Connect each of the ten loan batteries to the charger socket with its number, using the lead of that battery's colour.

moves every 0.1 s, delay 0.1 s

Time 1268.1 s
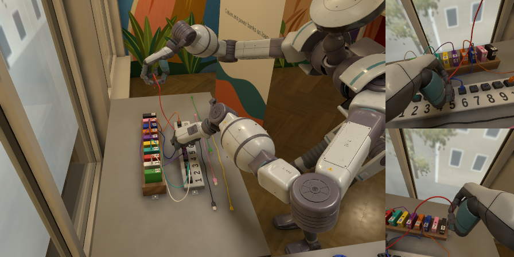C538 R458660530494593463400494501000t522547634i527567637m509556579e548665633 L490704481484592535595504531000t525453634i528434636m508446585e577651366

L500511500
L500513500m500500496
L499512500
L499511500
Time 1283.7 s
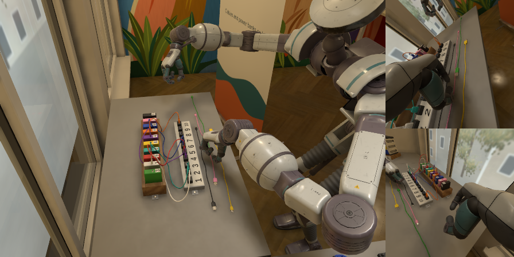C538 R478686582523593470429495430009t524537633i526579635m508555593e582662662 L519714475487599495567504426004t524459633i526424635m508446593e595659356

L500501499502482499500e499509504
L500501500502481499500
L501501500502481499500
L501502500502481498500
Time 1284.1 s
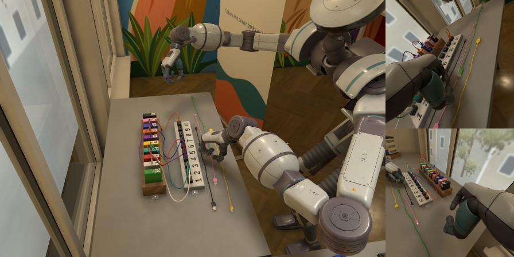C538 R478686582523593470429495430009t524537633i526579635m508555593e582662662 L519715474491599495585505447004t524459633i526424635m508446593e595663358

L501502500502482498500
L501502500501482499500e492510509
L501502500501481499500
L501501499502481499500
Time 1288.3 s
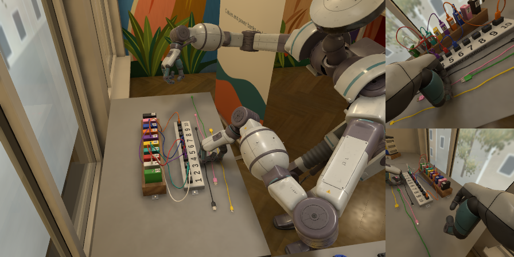C538 R478686582523593470429495430009t524537633i526579635m508555593e582662662 L520720474499600500598501518000t524451634i528434636m509446592e586678370

L500485502500500499500t502489495i502510495m500500496
L497473508500501499500t502489494i502510494m500500496
L493465519500504500500m500500496e476487512
L489463529500508500500m500500496e469485519
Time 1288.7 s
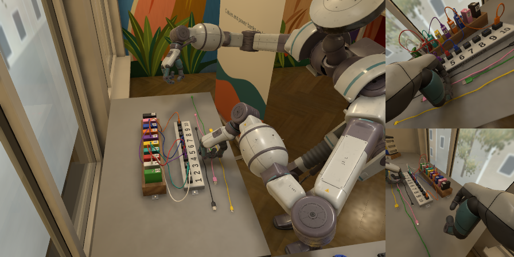C538 R478686582523593470429495430009t524537633i526579635m508555593e582662662 L520712476500600500599500517000t524450634i528434636m509446587e581675373

L486463537500510500500m500500496e465486525
L485466541500511499500m500500496e464487530
L485467542500512500500m500500496e466486531
L485466542500512500500m500499497e467483531
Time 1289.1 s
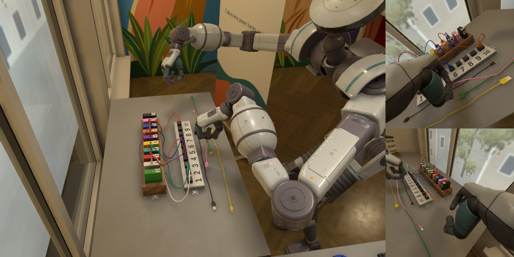C538 R478686582523593470429496430009t524537633i526579635m508555593e582662662 L514697492501600500600499502000t524450634i528434636m509446582e566669385

L486466542501512500500e470484531
L486466542501512500500m500498498e472483531
L485467542501511500500e473481533
L485466542501511500500
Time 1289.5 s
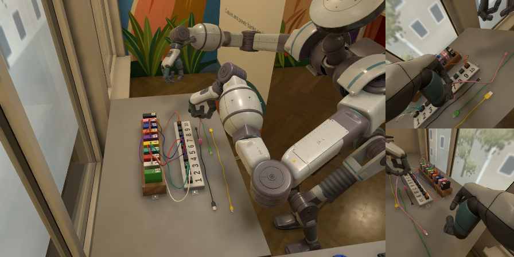C538 R478686582523593470429496430009t524537633i526579635m508555593e582662662 L508683510501600500599499484000t524450634i528434636m509444579e553661399

L485466542501512501500
L486466541501512501500
L486467541500512500500
L486465540500511500500e481475535
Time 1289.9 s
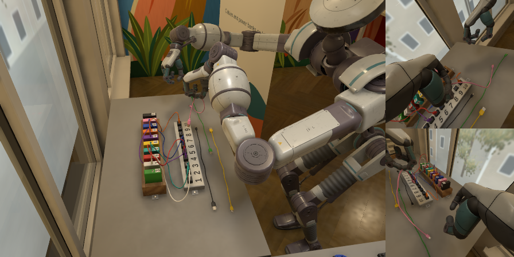C538 R478686582524593470429496430009t524537633i526579635m508555593e582662662 L501669528501600500595499468000t524450634i528434636m509444578e543652414

L486462538501511501500e484473531
L489457532501512501500
L492452524501512500500
L494449516501511500500
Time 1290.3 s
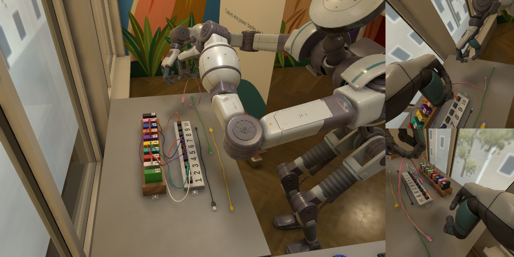C538 R478686582523593470429496430009t524537633i526579635m508555593e582662662 L496652543501600499588499452000t524450634i528434636m509444578e537640427

L496450508501509501500
L497454505501507501500e496472510
L494460505e497473510
R500500498 L491466506
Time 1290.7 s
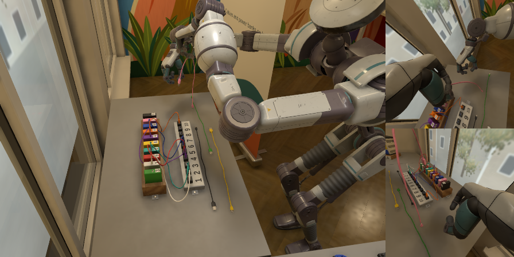C538 R478686582523593470429496430009t524537633i526579635m508555593e582662662 L494631547500600500581500441000t524450634i528434636m509444578e535629432

R501500495 L490470507500500500500
R502501491 L490473507
R502500489 L491472507
R502500489 L491474507
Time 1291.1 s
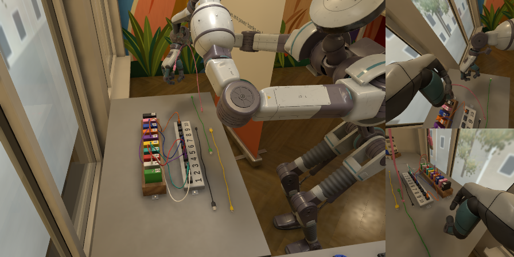C538 R479686579523593470429496430009t524537633i526579635m508555593e582663662 L490618550501600500581499441000t524450634i528434636m509444578e534620438

R502499490500501499500 L491476507
R502500492 L490478507
R502500493 L490479507
R501500495 L493484506
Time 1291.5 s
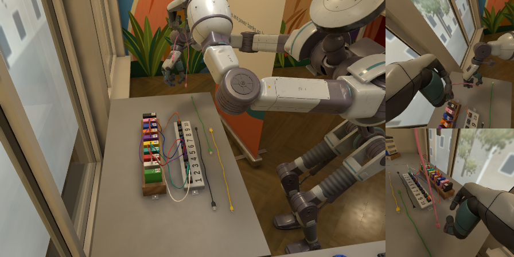C538 R480686575524592470428496431009t524537633i526579635m508555593e581664661 L486608552501600500581499441000t524450634i528434636m509444578e534613444

L496491503
hold
hold
hold
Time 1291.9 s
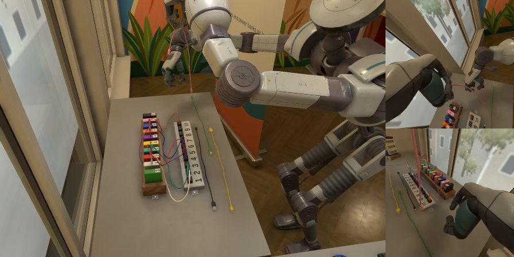C538 R480686574524592470428496431009t524537633i526579635m508555593e581664661 L484605554500600500581500441000t524450634i528434636m509444578e534611445

hold
hold
hold
hold
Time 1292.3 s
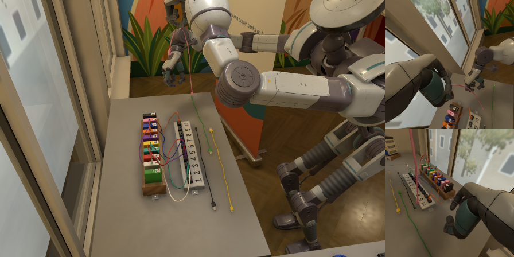C538 R480686574524592470428496431009t524537633i526579635m508555593e581664661 L484605554500600500581500441000t524450634i528434636m509444578e534611445

hold
hold
hold
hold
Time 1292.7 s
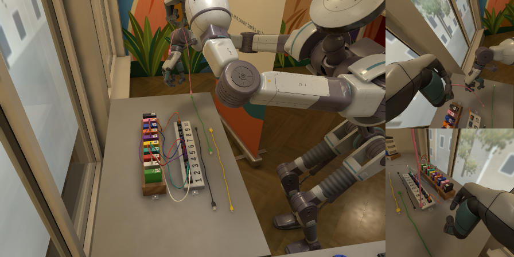C538 R480686574524592470428496431009t524537633i526579635m508555593e581664661 L484605554500600500581500441000t524450634i528434636m509444578e534611445

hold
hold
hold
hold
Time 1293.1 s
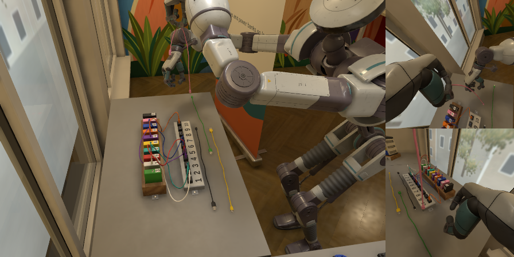C538 R480686574524592470428496431009t524537633i526579635m508555593e581664661 L484605554500600500581500441000t524450634i528434636m509444578e534611445

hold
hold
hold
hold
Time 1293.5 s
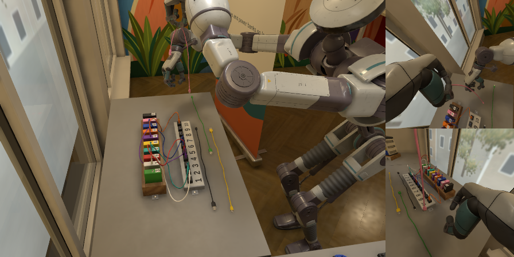C538 R480686574524592470428496431009t524537633i526579635m508555593e581664661 L484605554500600500581500441000t524450634i528434636m509444578e534611445

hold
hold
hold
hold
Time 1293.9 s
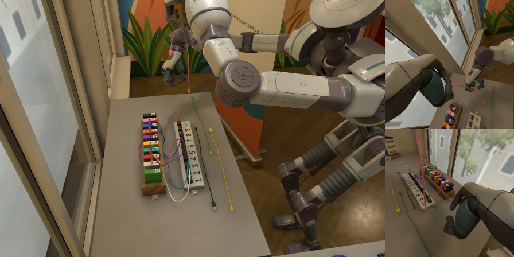C538 R480686574524592470428496431009t524537633i526579635m508555593e581664661 L484605554500600500581500441000t524450634i528434636m509444578e534611445

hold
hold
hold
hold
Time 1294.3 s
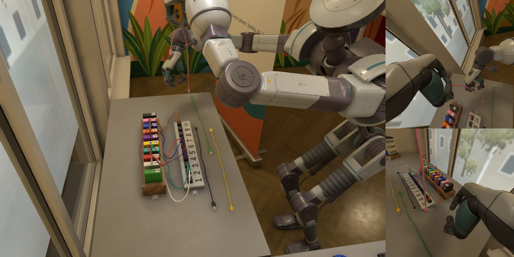C538 R480686574524592470428496431009t524537633i526579635m508555593e581664661 L484605554500600500581500441000t524450634i528434636m509444578e534611445

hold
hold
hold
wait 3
R504499496500496500500
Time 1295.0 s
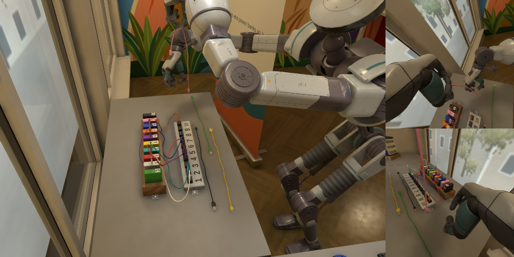C538 R480686574524592470428496431009t524537633i526579635m508555593e581664661 L484605554500600500581500441000t524450634i528434636m509444578e534611445

R507499492500492500500
R509499489500490500500
R511499487500488499500
R512498486500487499500
